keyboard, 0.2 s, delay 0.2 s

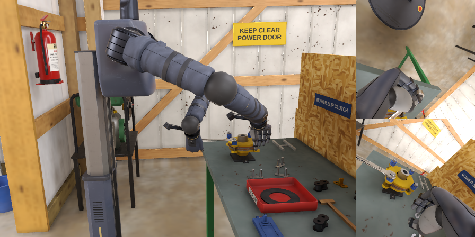R 315 426 1229, 7 98 19, 35 -21 91, 17, tips 15 31 125, 21 63 126, 4 63 125, -12 63 122, -28 65 110. L 61 441 1371, 23 9 97, 8 -99 7, 0, tips 17 -41 123, 20 -51 124, 2 -55 126, -13 -52 122, -27 -76 110. Base. Camera 553, -1 24 97, 100 3 0

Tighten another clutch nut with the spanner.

R> x1 L> d1 w11 e4
